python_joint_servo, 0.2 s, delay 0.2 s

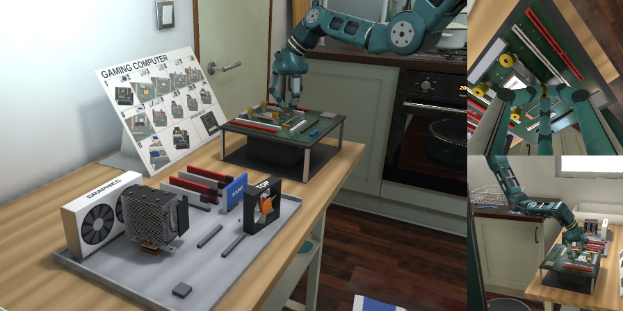R joints 53 27 71 26 -67 139, 420 -373 140, 0 2 -100, -97 26 1, 10, tips 0 -14 151, 10 6 151, -12 7 152. Torso joints 824. Base. Camera 583 759 488, 0 -91 -41, -100 1 0
arm.servo_j([0.919, 0.469, 1.243, 0.447, -1.178, 2.426])
arm.gripper.move(0.010)
arm.move_thumb(0.000, -0.014, 0.151)
arm.move_index(0.010, 0.006, 0.151)
arm.move_middle(-0.012, 0.007, 0.152)
torso.move(0.824)
base.move(0.000, 0.000, 0.000)

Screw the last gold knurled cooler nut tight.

arm.servo_j([0.865, 0.421, 1.322, 0.190, -1.069, 2.859])
arm.gripper.move(0.033)
arm.move_thumb(-0.001, 0.017, 0.131)
arm.move_index(-0.025, -0.013, 0.119)
arm.move_middle(0.025, -0.016, 0.117)
base.move(0.000, 0.000, 0.001)
